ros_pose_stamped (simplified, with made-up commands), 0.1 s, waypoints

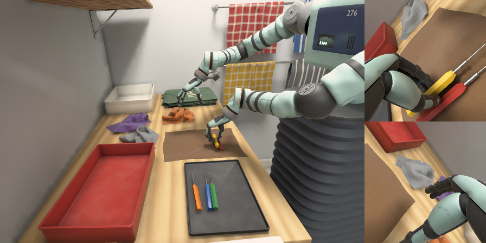R 488 -276 926, 0 0 -100, 100 0 0, 81, tips 13 -10 103, 18 89 104, 3 90 105. L 420 -137 809, -1 0 -100, -99 16 1, 12, tips 13 -25 105, 18 -49 106, 4 -50 105. Base. Camera 678 592 1258, -15 -89 -43, -98 19 -5
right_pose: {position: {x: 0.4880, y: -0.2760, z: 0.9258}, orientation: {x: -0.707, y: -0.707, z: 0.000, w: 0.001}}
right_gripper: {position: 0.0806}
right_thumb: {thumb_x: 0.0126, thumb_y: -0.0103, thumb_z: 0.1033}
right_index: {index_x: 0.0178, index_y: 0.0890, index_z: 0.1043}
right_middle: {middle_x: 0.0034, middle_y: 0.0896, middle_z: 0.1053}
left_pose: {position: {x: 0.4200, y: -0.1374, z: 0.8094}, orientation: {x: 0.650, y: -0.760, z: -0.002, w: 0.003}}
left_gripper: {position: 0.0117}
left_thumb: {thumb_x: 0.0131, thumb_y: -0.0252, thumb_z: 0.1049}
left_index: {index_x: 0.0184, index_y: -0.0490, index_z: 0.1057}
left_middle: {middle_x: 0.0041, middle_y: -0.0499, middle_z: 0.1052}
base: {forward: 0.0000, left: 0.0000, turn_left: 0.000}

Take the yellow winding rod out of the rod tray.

right_pose: {position: {x: 0.4881, y: -0.2755, z: 0.9259}, orientation: {x: -0.707, y: -0.707, z: 0.000, w: 0.000}}
left_pose: {position: {x: 0.4195, y: -0.1375, z: 0.8090}, orientation: {x: 0.650, y: -0.760, z: -0.002, w: 0.002}}
left_gripper: {position: 0.0101}
left_thumb: {thumb_x: 0.0131, thumb_y: -0.0245, thumb_z: 0.1050}
left_index: {index_x: 0.0186, index_y: -0.0496, index_z: 0.1059}
left_middle: {middle_x: 0.0041, middle_y: -0.0506, middle_z: 0.1054}
